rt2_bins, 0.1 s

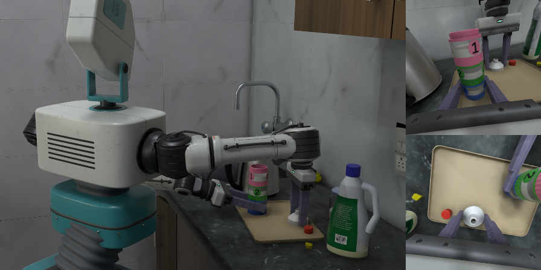R 524 -363 21, 0 0 -100, 71 71 0, 62. L 532 -221 31, 62 -73 -30, -76 -65 0, 62. Base. Camera -936 -980 657, 81 54 -23, 56 -83 1

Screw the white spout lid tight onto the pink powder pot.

0 128 128 128 128 128 128 146 128 128 128 128 128 128 148 128 128 128
